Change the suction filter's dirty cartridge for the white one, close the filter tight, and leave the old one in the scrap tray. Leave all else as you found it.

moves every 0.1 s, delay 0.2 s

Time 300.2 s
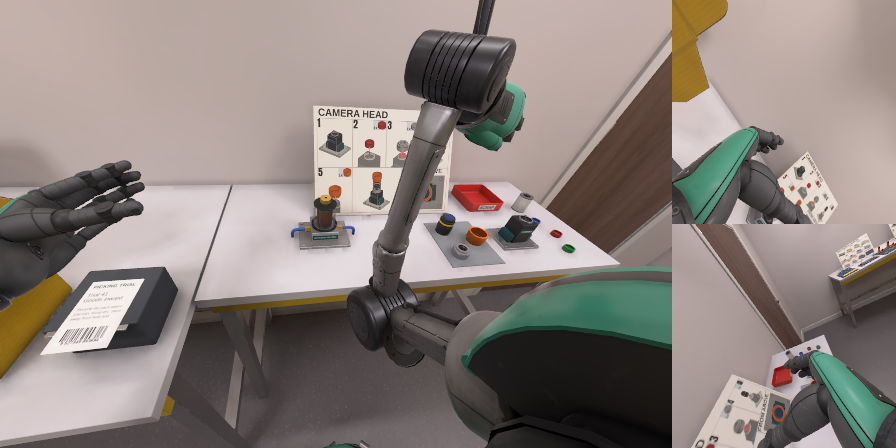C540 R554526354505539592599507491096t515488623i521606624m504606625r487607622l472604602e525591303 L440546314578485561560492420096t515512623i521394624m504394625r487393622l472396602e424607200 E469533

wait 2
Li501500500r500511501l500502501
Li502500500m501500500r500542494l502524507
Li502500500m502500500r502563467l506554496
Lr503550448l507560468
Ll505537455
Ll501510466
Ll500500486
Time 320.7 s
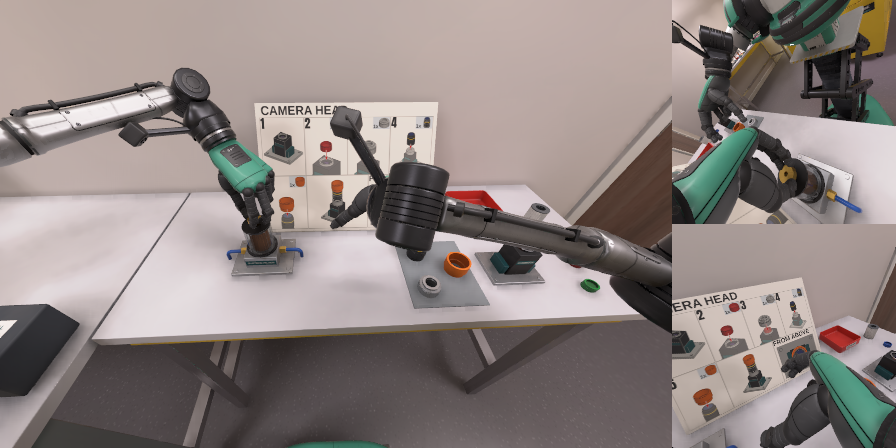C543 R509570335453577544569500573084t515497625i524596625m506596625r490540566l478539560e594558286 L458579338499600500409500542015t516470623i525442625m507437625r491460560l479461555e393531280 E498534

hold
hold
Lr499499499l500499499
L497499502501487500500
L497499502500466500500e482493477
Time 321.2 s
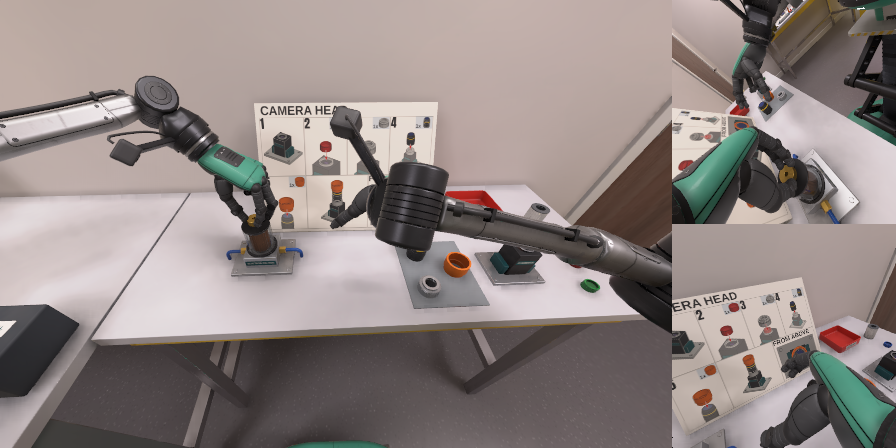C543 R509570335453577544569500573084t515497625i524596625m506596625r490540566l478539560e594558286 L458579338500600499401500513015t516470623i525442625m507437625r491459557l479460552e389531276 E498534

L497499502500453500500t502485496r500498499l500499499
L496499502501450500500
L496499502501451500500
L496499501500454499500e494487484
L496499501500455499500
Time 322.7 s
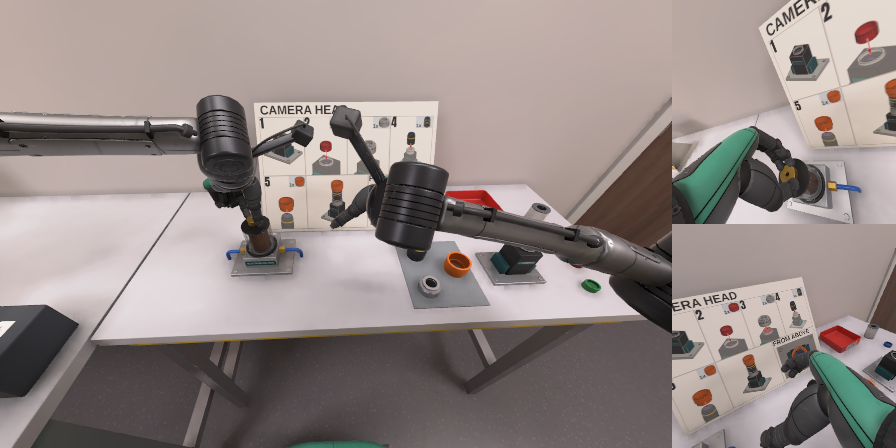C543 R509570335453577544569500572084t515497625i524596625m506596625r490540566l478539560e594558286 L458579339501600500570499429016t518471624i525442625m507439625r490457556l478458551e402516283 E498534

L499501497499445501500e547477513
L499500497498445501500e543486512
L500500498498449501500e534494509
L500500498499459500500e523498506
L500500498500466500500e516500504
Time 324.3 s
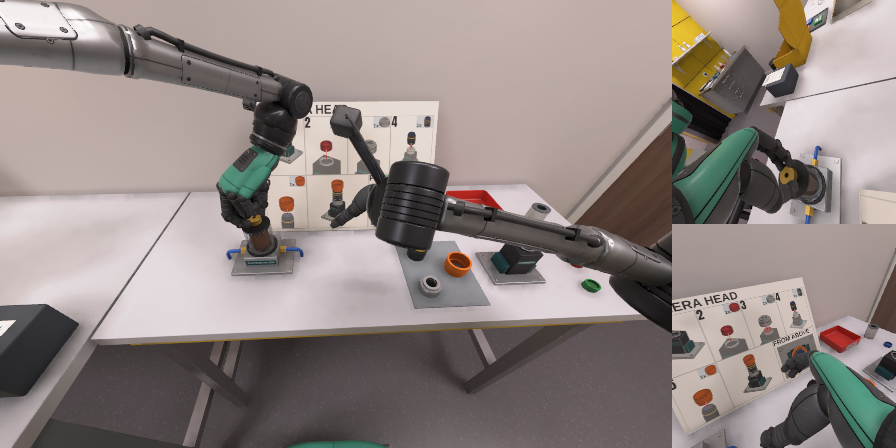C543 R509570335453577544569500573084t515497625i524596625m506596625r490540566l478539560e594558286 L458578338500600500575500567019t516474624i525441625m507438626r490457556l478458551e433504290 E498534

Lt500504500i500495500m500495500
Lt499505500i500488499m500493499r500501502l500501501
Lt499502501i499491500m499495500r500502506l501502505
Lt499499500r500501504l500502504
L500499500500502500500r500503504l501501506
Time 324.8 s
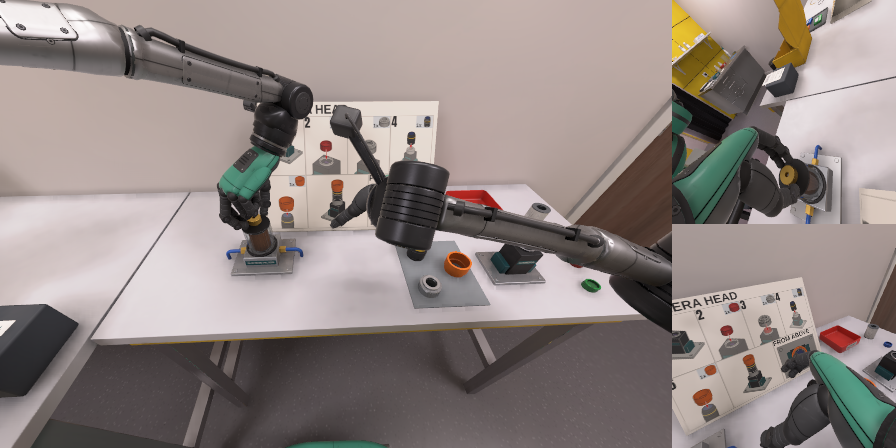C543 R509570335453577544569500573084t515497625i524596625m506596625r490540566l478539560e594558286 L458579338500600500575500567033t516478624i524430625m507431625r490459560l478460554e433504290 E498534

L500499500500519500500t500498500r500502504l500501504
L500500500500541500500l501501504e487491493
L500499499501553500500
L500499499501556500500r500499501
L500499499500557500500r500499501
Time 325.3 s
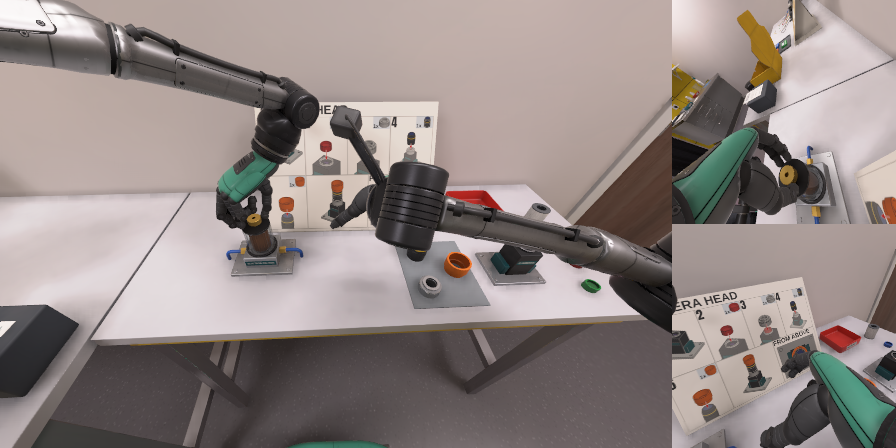C543 R509571335453577544569500573084t515497625i524596625m506596625r490540566l478539560e594558286 L458579339500600500599500513031t515476624i524430625m506430626r490461564l479461560e429501288 E498534

L500499500500557500500r500499501e460497482
L500499500501557500500e452506481
L500499500501556500500r500500501e446514478
L500499499501556499500
L500500499500556499500e445528471
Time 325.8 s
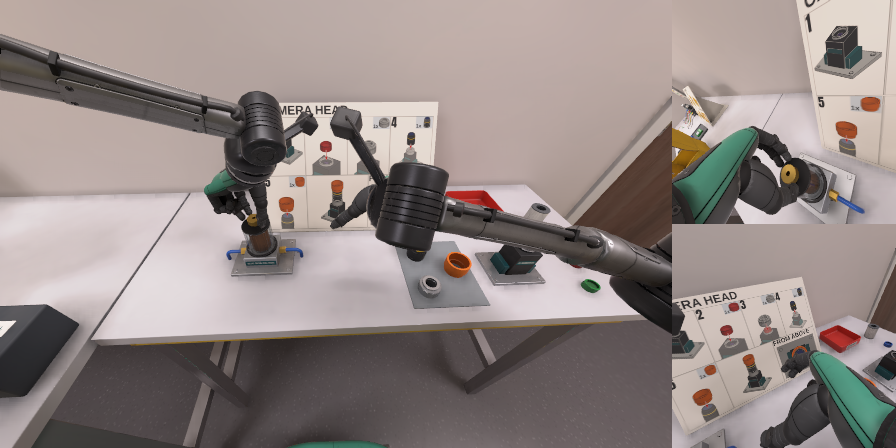C543 R509570335453577544569500573084t515497625i524596625m506596625r490540566l478539560e594558286 L458579339500600500561500420031t515476624i524430625m506430626r490460566l479461560e407501278 E498534

L499499499501556500500
L498500500501554500500
L498500500501550499500e472522475
L499500501500545499500
L499500501500542499500
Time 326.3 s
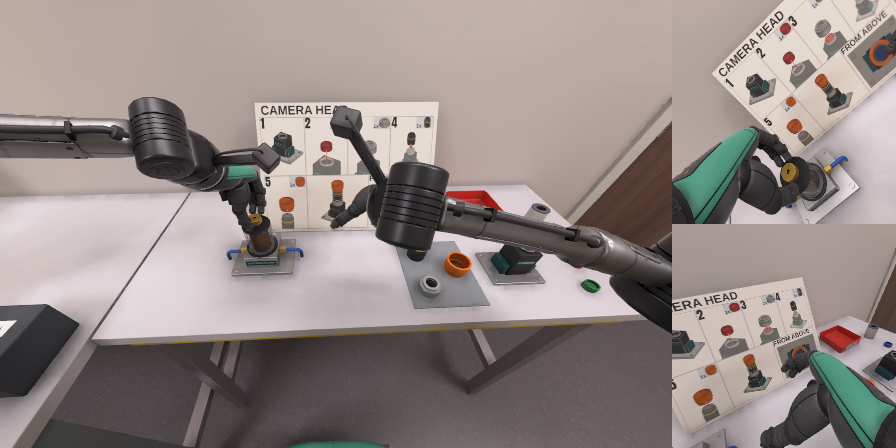C543 R509570335453577544569500573084t515497625i524596625m506596625r490540566l478539560e594558286 L458579338499600500475500403031t515476624i524430625m506430626r490460566l479461560e385514264 E498534

L499500501500541499500e492523499
L498500501500541499500e494532506
L498500501499543499500e501535513
L499501501499548499500
L500501500499553499500
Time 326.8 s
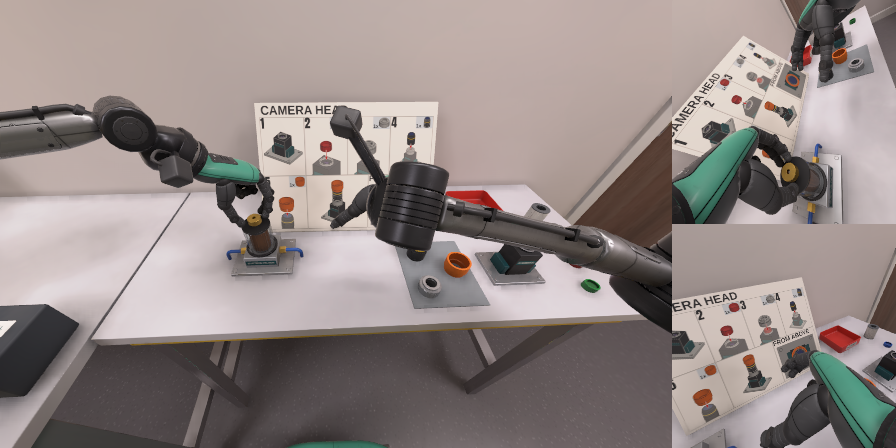C543 R509570335453577544569500572084t515497625i524596625m506596625r490540566l478539560e594558286 L458579338499600501414499449031t515476624i524430625m506430626r490460566l479461560e382527265 E498534

L501500500499556500500
L501500500499557500500
L501500500499557500500e540503539
L501501500499557500500e544497536
L501500500499557501500
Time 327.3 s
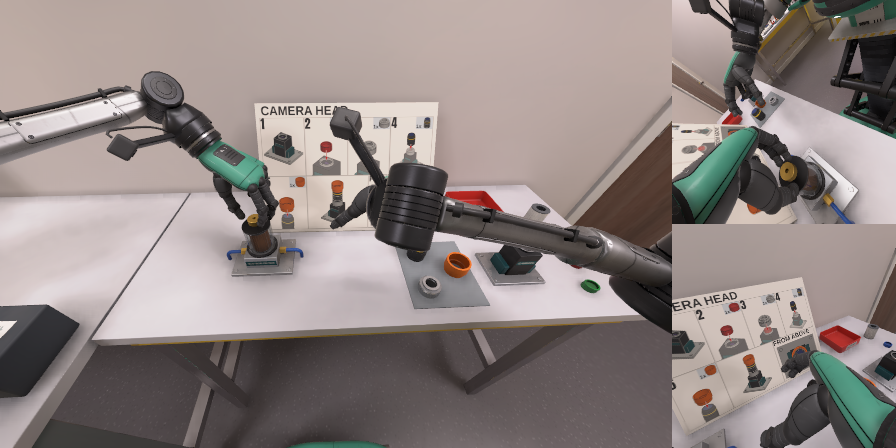C543 R509570335453577544569500572084t515497625i524596625m506596625r490540566l478539560e594558286 L458579339500600501416500555031t515476624i524430625m506430626r490460566l479461560e396533282 E498534

L501500499499557501500e546496527
L501500499499556501500e542491519
L501500499500550501500e536479513
L500499499500530502500
hold
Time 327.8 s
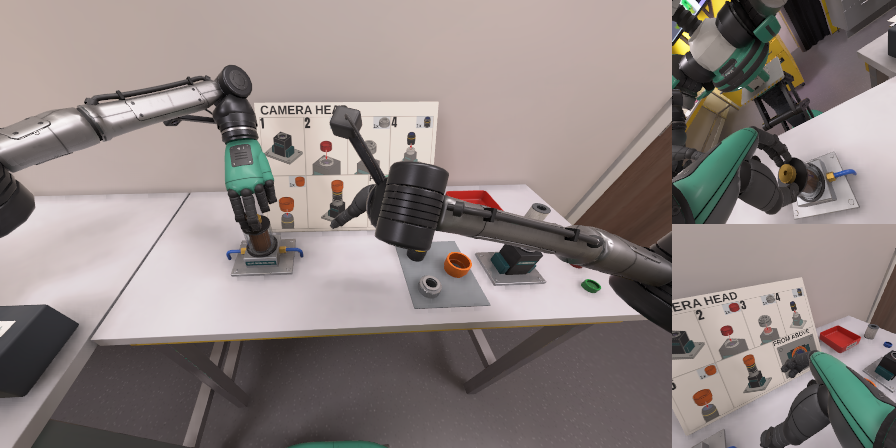C543 R509570335453577544569500572084t515497625i524596625m506596625r490540566l478539560e594558286 L458579338501600500491500600031t515476624i524430625m506430626r490460566l479461560e417528294 E498534

hold
hold
L501500501
L503499501500500500500
hold
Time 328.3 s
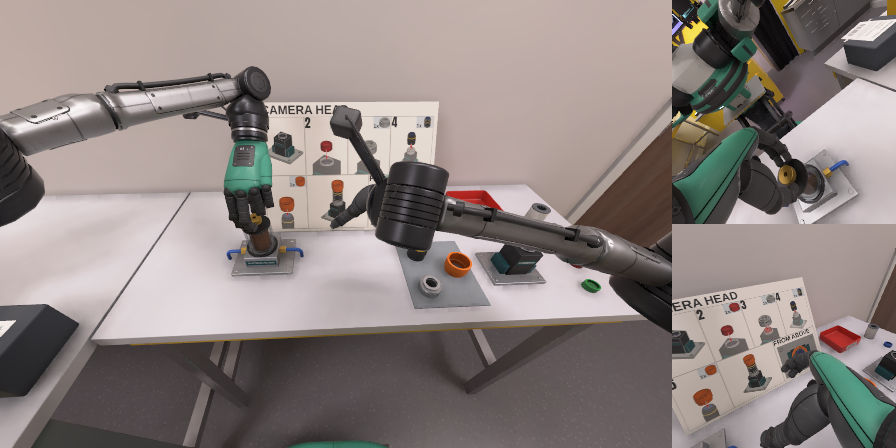C543 R509570335453577544569500573084t515497625i524596625m506596625r490540566l478539560e594558286 L458579339500600500500500600031t515476624i524430625m506430626r490460566l479461560e419526294 E498534

hold
hold
Lt500498500i500503500m500503500
Lt500496500i500505500m500506500
Lt500496500i500505500
Lt499496500i500505500m500506500
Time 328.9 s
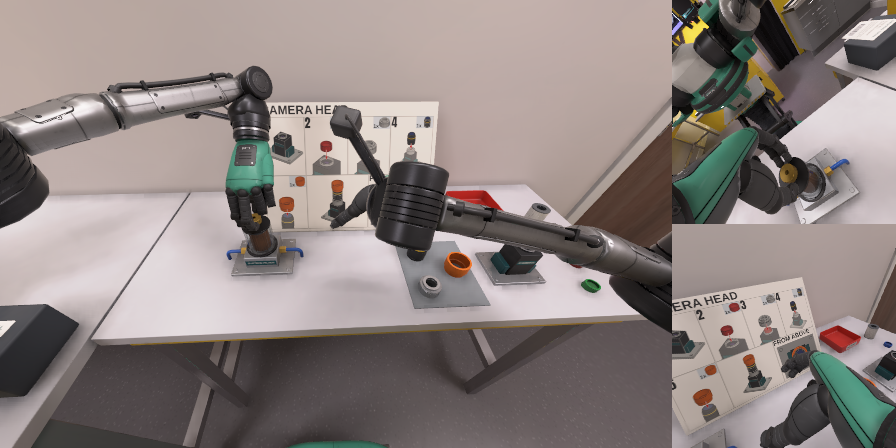C543 R509570335453577544569500573084t515497625i524596625m506596625r490540566l478539560e594558286 L459579339500600500500500600026t516474624i524433625m506433626r490460566l479461560e420526294 E498534

Lt499496500i500505500m500501499
Lt500496500i500506500m500500499
Lt500497499i500502499m500504498
L500500500t501490497i499505498m500508498r500499498l500499498
L500500500500496500500t501486495i498507497m500510497r500500497l501500497
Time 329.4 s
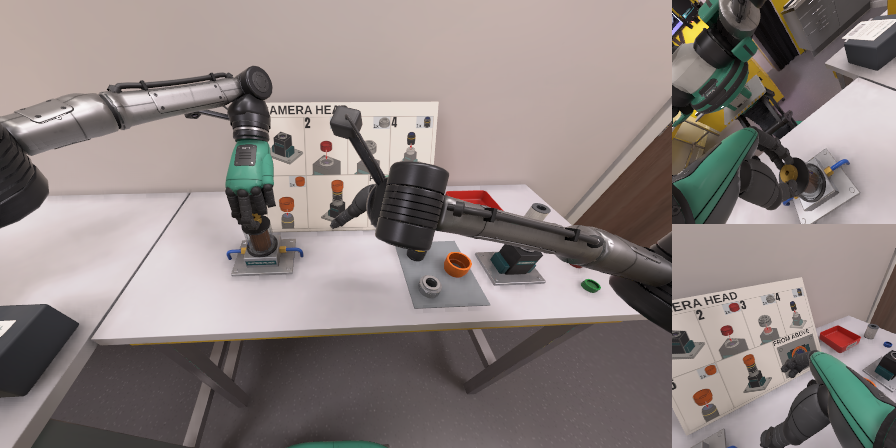C543 R509570335453577544569500573084t515497625i524596625m506596625r490540566l478539560e594558286 L458579339500600500500500600019t515471624i524437626m506436625r490460566l479461560e420526294 E498534

L500500500500477500500l501500497e489499496
L500500500500456500500t501486496r500500497l501500497
L500499500500445500500t501485496i499508498m499510497r500500497e463499483
L499499500500443499500t502483495i499509497m499511496r500500497l500500498
L500499501500443499500t502481494i498510497m499512495r500500497l500500498e454496469
L500499501500443499500t502480494l500500498
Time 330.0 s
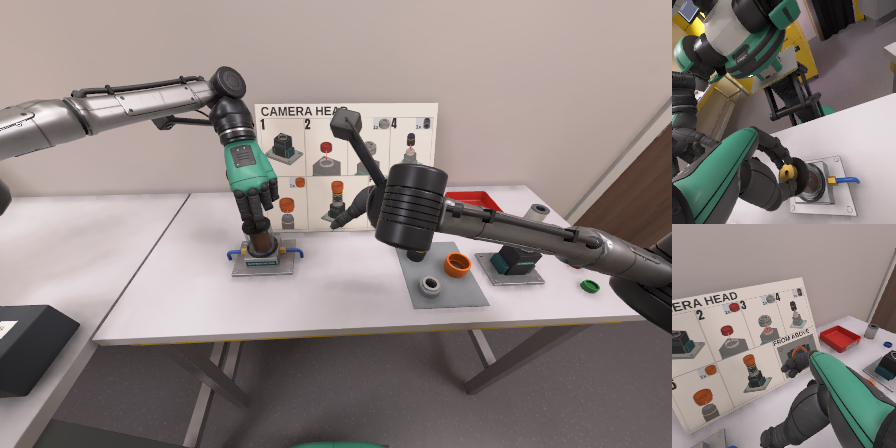C543 R509571335453577544569500573084t515497625i524596625m506596625r490540566l478539560e594558286 L459579339499600500432499574017t515469624i524438625m506436626r491460561l479461555e406527288 E498534

L499499501500442499500r499499497l500499498e458494461
L499499501500443499500l500499498
L500498501501446499500e473489464
L500499501501449499500
L500499501501453499500t500481493i498511496r500498499l500499499
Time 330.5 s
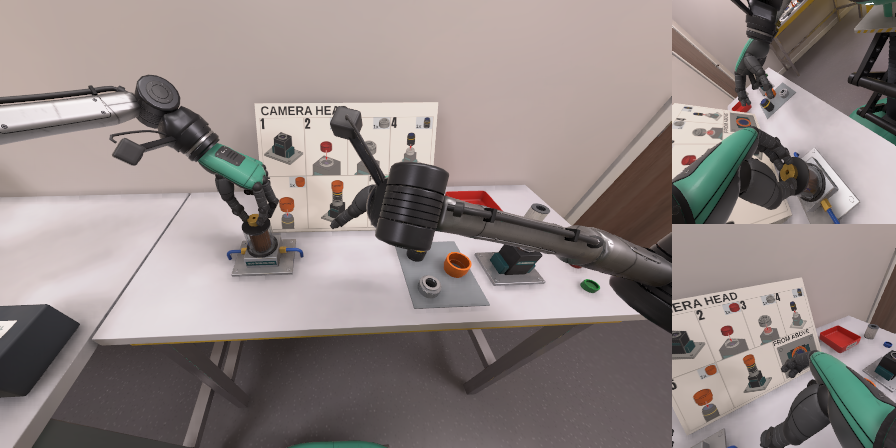C543 R509570335453577544569500573084t515497625i524596625m506596625r490540566l478539560e594558286 L458579339499600499401499489016t516469624i524438626m506437625r490459557l479460552e386523270 E498534

L500498500501458499500e495480482
L500499500500460500500
L500499500500460500500e501490496
L500499501500460500500e501506505
L500499501500458500500e503511512
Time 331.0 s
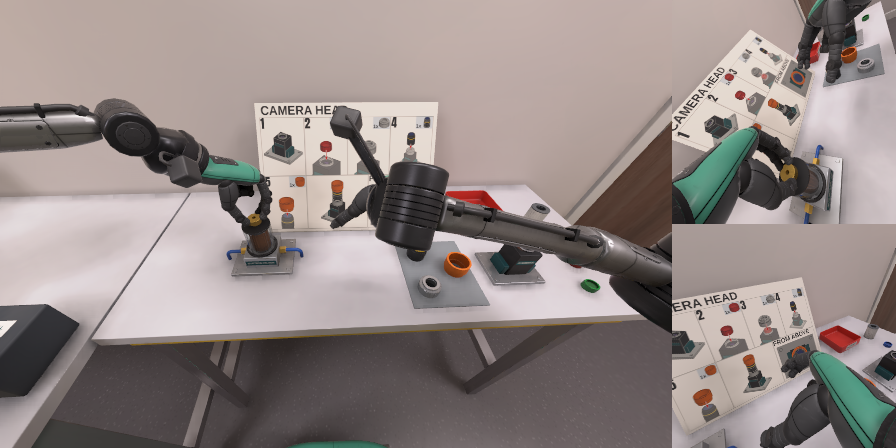C543 R509570335453577544569500573084t515497625i524596625m506596625r490540566l478539560e594558286 L458579338500600500439500421016t515469624i524438625m506437625r490458556l478459551e384515262 E498534

L500499501500452500500
L500499501500446500500
L500499501500443500500
L499499501500443500500
L499500501499443500500e544489533
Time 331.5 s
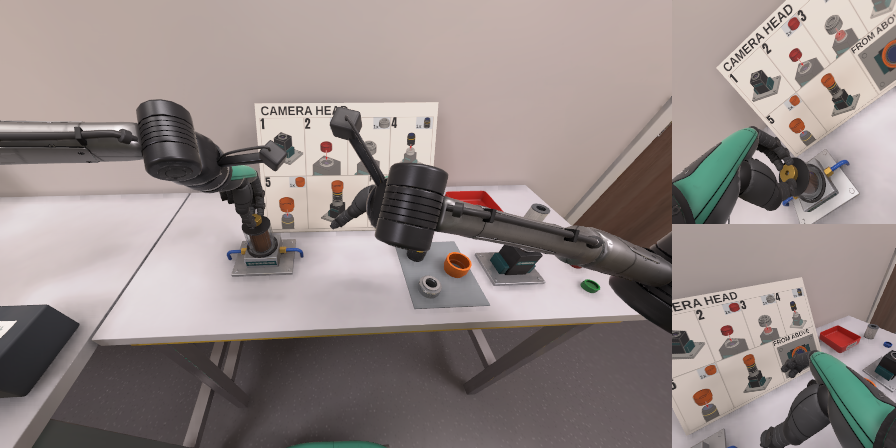C543 R509570335453577544569500572084t515497625i524596625m506596625r490540566l478539560e594558286 L459579339500600500532500405016t515470624i524439625m506437625r490458556l478459551e393514273 E498534

L499500500499443500500e547488529
L499500500499442501500t502479493i499508497m500510496l500499500
L499500500498442501500e543496521
L499500500498443500500e541495516
L499500500499445500500e537494511
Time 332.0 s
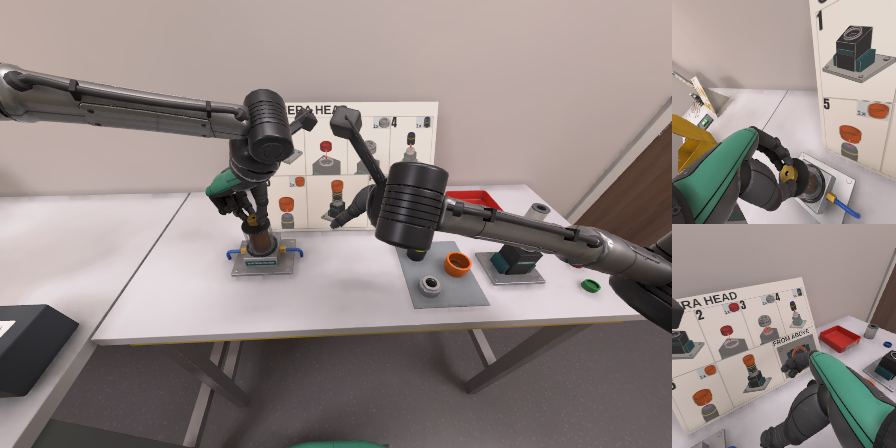C543 R509570335453577544569500572084t515497625i524596625m506596625r490540566l478539560e594558286 L458579339500600501595500470016t514470624i524440625m506438625r490458556l478458551e415510288 E498534

L500500499499453500500e530495507
L500500500500463500500e520498504
L499500499500469499500e515498503
L500500499499474499500e521489499
L500500500499485500500t505479493i498508497
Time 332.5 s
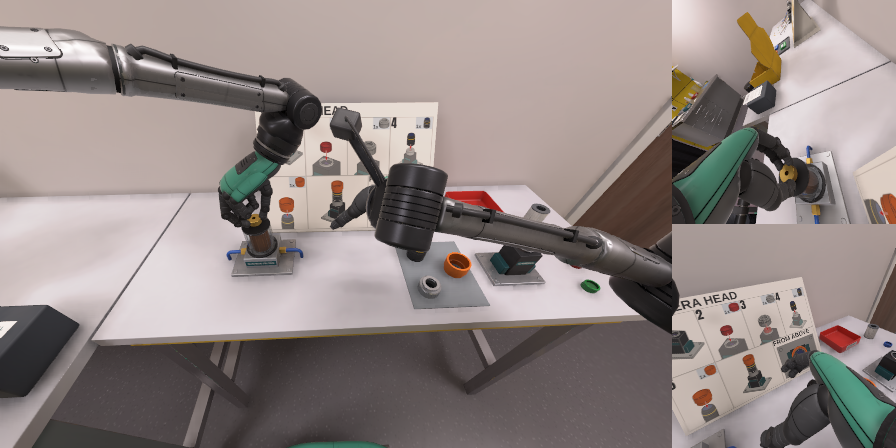C543 R509571335453577544569500572084t515497625i524596625m506596625r490540566l478539560e594558286 L458579339499600500586501551016t513470624i524440625m506438625r490457556l478458551e429508291 E498534

L500500500500495500500e508494498
hold
hold
Lt502486496i498506498m500507498
Lt500497499i500501499m500502499
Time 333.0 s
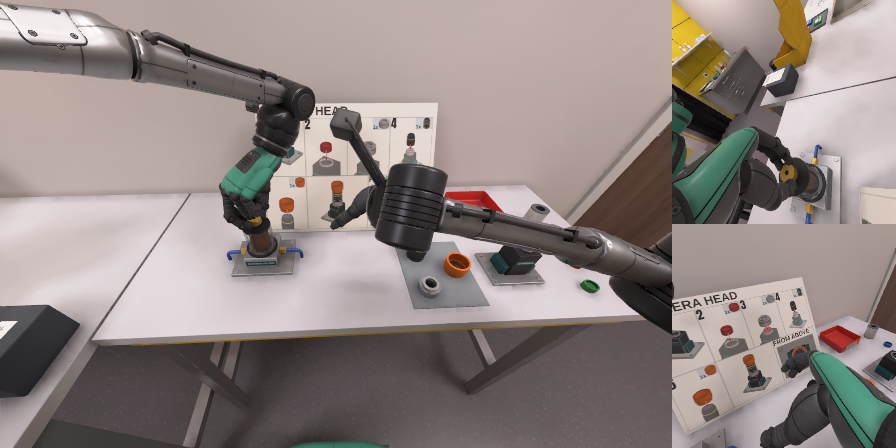C543 R509571335453577544569500573084t515497625i524596625m506596625r490540566l478539560e594558286 L458579339499600500575501566016t514469624i525439625m506438625r490457556l478458551e434505291 E498534

L500499500t500501500i500499500m500499500
Lt500501500i500499500m500499500
Lt500502500i500498500m500498500
Lt500502500i500498500m500498500
Lt501505500i500494500m500494499r500501502l500501501
Lt501504500r500501504l501502505
Li499496500m501497500l500501503
Lr500501506l501501505
L500500499500507500500r500501505l501501504
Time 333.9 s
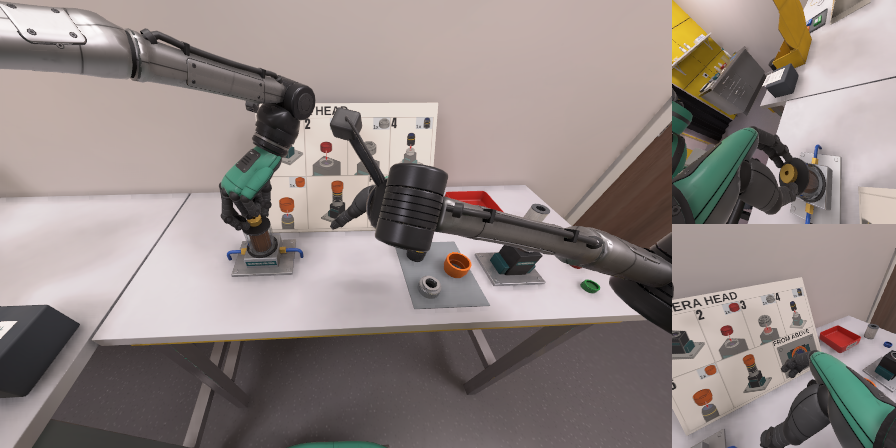C543 R509571335453577544569500573084t515497625i524596625m506596625r490540566l478539560e594558286 L458579339499600500575501566030t515476624i525432625m506430625r490458559l478460554e434505291 E498534

L500500499500528500500r500501505
L500499499500547499500r500500502l500500502e482490491
L500498499501555500500r500500501l500500501
L500499500501556500500
L500499500501557500500
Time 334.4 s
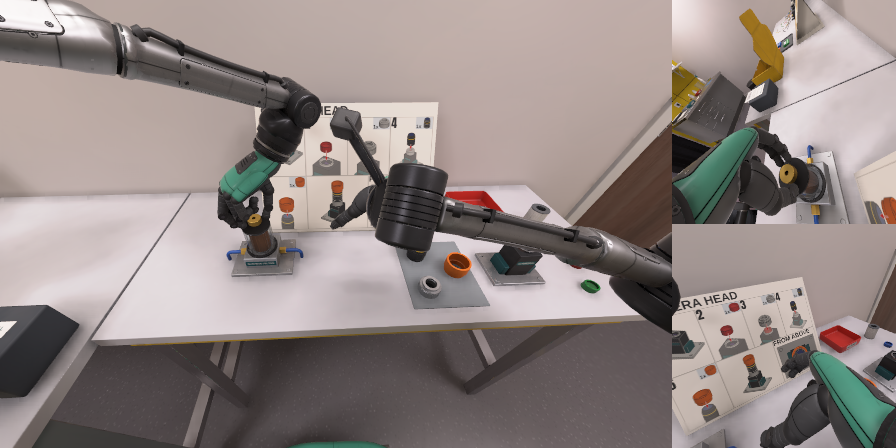C543 R509570335453577544569501573084t515497625i524596625m506596625r490540566l478539560e594558286 L458579339500600500599500515031t515476624i524431625m507430625r490460566l479460559e428501287 E498534

L500500499500557500500e458498481
L501499499500556500500e451507480
L500499500501556499500e446516477
L499499500501556499500
L499500499501556500500e447529471
